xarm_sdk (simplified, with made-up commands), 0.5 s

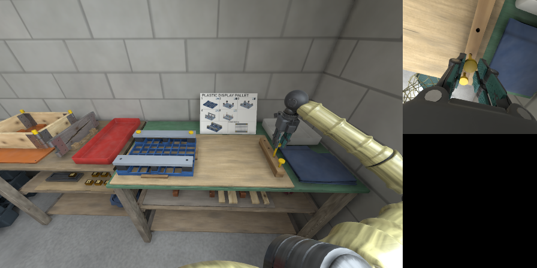R 424 -703 161, 1 0 -100, -54 -84 0, 27. Base. Head -31 35. Camera 126 -56 628, 70 -42 -57, -52 -86 -1
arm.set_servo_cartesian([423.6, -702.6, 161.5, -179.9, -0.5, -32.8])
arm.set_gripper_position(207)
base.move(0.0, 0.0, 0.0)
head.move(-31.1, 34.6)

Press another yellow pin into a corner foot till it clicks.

arm.set_servo_cartesian([466.5, -609.7, 191.0, -181.7, -14.4, -32.7])
arm.set_gripper_position(158)
base.move(0.1, 0.0, 0.0)
head.move(-30.9, 34.6)
